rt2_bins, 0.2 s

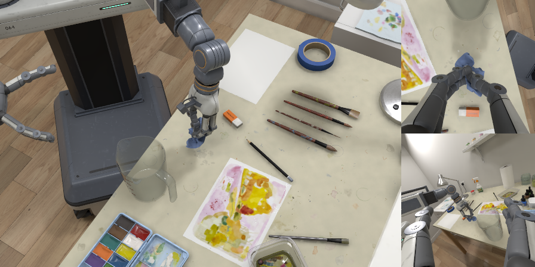R 529 -64 333, 21 97 -9, 90 -23 -37, 126, tips 0 -75 146, 12 74 147, -12 74 147. L 510 256 73, 14 -21 -97, -91 -40 -4, 0, tips 0 4 147, 12 -1 147, -12 -7 148. Camera 1234 122 1147, -55 11 -83, 25 97 -4

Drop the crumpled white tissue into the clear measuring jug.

0 128 128 128 128 128 128 0 128 128 128 128 128 128 128 128 128 116 129 136 144 140 137 255 128 118 118 128 136 121 128 137 121
